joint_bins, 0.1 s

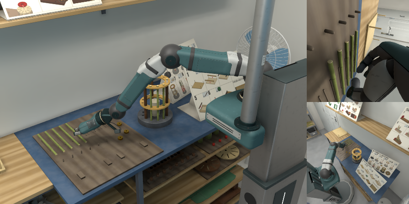R joints -49 74 70 -25 -66, 581 562 917, 80 8 -60, -10 100 0, 6, tips 17 32 106, 18 62 108, 6 43 74. Torso joints 778. Base. Camera -671 948 1764, 74 -47 -48, -54 -84 -2

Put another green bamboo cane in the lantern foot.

128 130 126 128 128 15 128 128 128 128 128 128 128 128 128 128 128 128 128
